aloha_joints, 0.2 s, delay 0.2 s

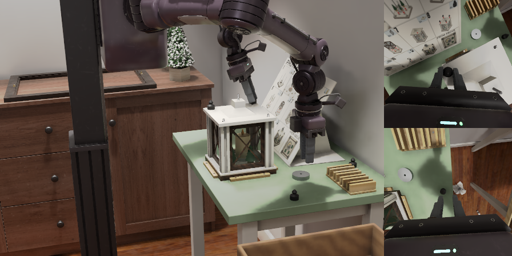R joints 99 60 -125 99 -62 0 -54, 455 -338 132, 0 0 -100, 2 -100 0, 22. L joints 85 31 -97 119 -72 -25 143, 422 28 206, 29 -17 -94, -51 -86 0, 23. Torso joints 813. Base. Camera -124 -1646 682, 19 93 -31, 98 -21 -4
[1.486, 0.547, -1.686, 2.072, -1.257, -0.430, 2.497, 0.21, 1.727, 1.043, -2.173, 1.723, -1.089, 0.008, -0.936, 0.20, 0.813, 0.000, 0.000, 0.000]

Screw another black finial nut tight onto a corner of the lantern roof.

[1.479, 0.546, -1.691, 2.067, -1.249, -0.440, 2.491, 0.30, 1.726, 1.042, -2.174, 1.720, -1.089, 0.010, -0.937, 0.20, 0.813, 0.000, 0.000, 0.000]
